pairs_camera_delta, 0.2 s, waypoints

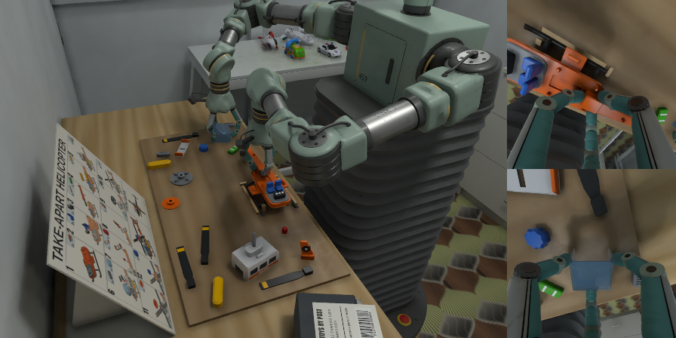R -107 -122 1287, -2 81 58, 53 -48 70, 64, tips 0 -40 146, 35 20 146, -34 19 147. L 21 -5 1066, -4 81 59, -98 -13 12, 25, tips 0 20 146, 17 -10 146, -18 -11 146. Base. Camera 686, 2 -81 -58

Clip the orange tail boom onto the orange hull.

R: position x=+0 y=+0 z=+0 grip=-15 thumb thumb_x=+0 thumb_y=+6 thumb_z=-1 index index_x=-7 index_y=-5 index_z=-1 middle middle_x=+6 middle_y=-4 middle_z=-1 | L: position x=-1 y=+5 z=+3 rotation rx=-0.1 ry=+0.0 rz=+0.0 grip=-15 thumb thumb_x=+0 thumb_y=-6 thumb_z=-2 index index_x=-4 index_y=+3 index_z=-2 middle middle_x=+7 middle_y=+6 middle_z=-3 | base forward=+0 left=+0 turn_left=+0.0
